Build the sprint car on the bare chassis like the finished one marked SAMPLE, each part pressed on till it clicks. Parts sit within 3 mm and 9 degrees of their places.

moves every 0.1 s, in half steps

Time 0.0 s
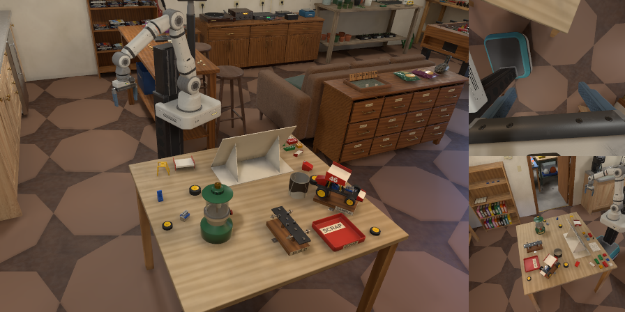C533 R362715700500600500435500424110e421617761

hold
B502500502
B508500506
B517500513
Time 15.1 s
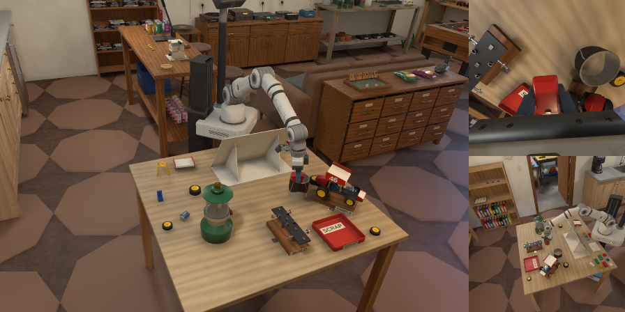C533 R582746582515599493523504597035e540658668

R463504449493540493500
R463504449495540493500
R460504447495540493500
R460504447495540493500
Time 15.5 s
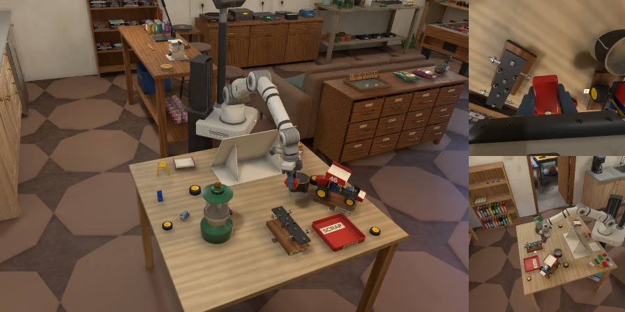C533 R574748571517597484550505586035e536661665

R460504447495540493500
R461506449495540493500
R463510453495540493500
R466510456495540491500
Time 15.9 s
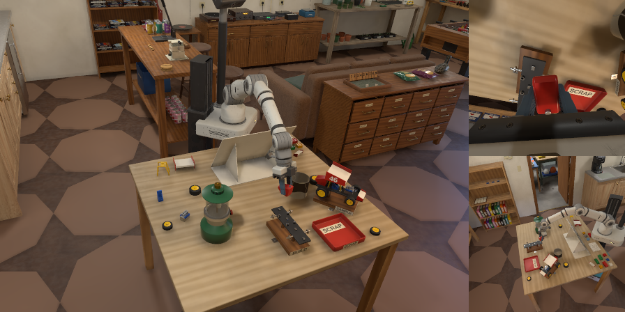C533 R567749562517596477570505571035e532665661

R471514464495540491500
R475518467495538491500
R483524478497534492500
R490528485499528494500
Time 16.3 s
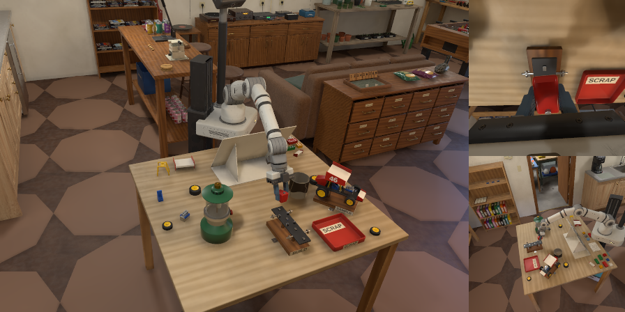C533 R562753555515594470588501547035e530668659

R495530493499518496500
R498528498
R498518500
R500508500
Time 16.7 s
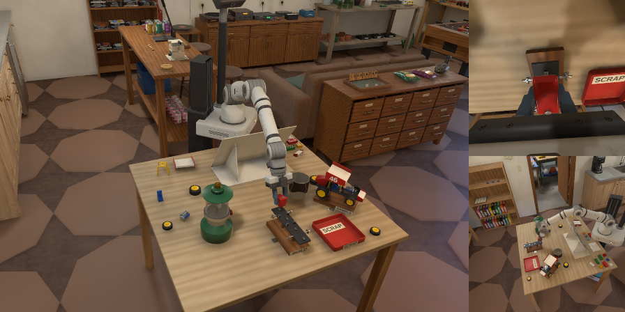C533 R561758555515594468591500542035e531670658

hold
hold
R500512502500500502500
R500528502
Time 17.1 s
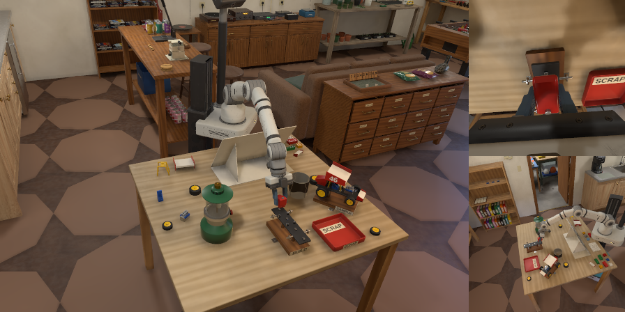C533 R561760555514594469591500542035e531671657

R502534500
R500530500
R500522500
R500518500
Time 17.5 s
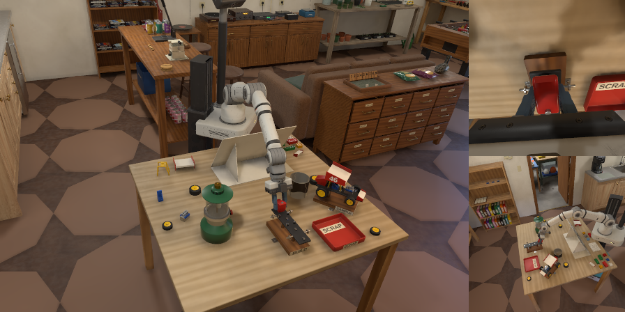C533 R561766555514594469591500542035e531674656

R500510500
R500504500
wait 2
R502510498
R503520495
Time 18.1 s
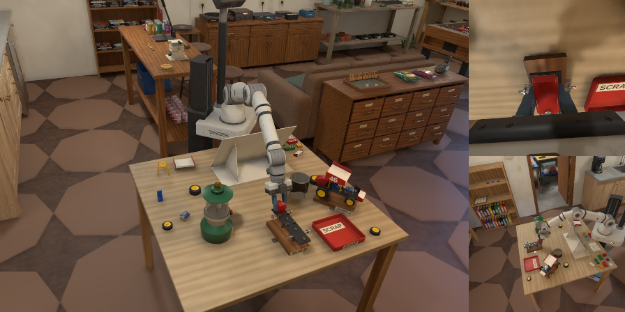C533 R561767555514594469591500542035e531675656

R503528495
R503536494498500500500
hold
R505532493
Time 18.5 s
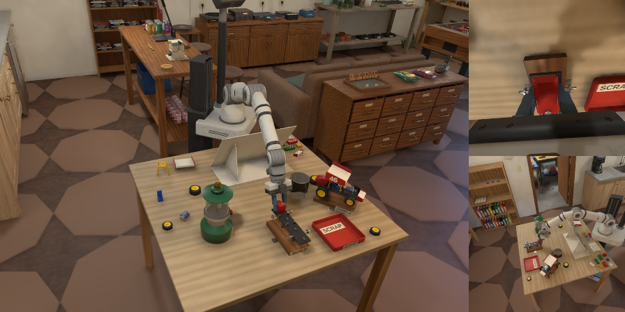C533 R561767555514594468591501542035e532676655

R503520495
R502508498500500500500
R502500498
R502496500
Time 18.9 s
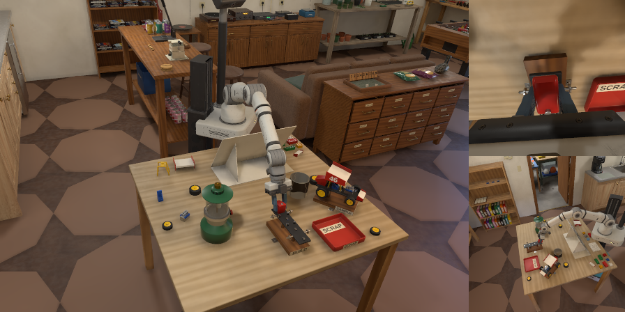C533 R561767555514594469591501542035e531675656

hold
hold
R502496500500500500510
R502498500
hold
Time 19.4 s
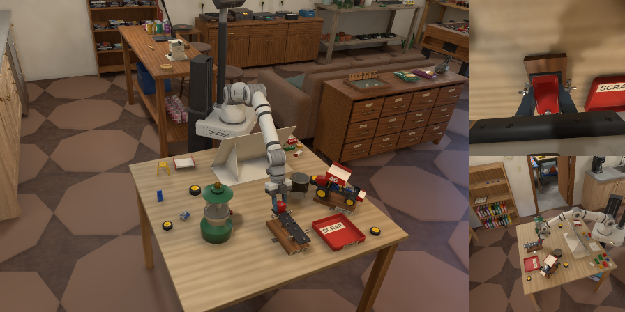C533 R561767555514594469591501542035e531675656

hold
hold
R498502500
hold
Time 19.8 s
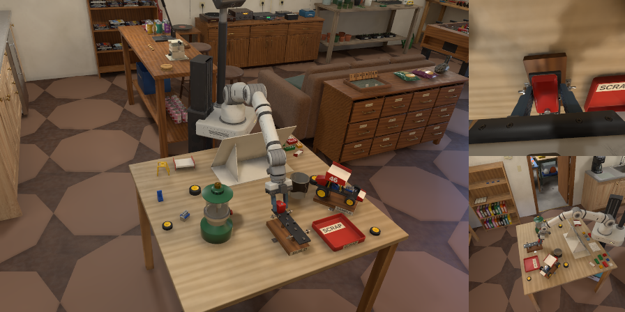C533 R561767555514594469591501542045e532675656

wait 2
R500500500500500500460
R500500500500500500460
R500500500500500500460
R500498500500500500460
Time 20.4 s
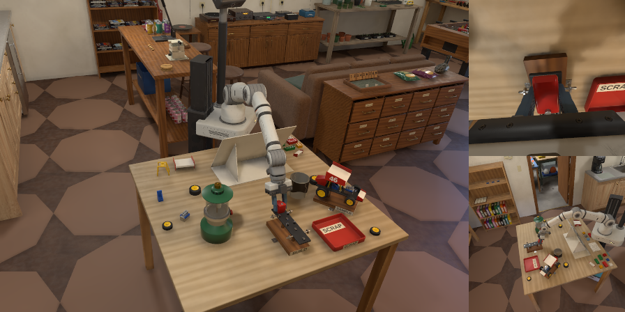C533 R561767554514594469591501542035e531675656

R500498500500500500464
hold
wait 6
R502510498
R501522496
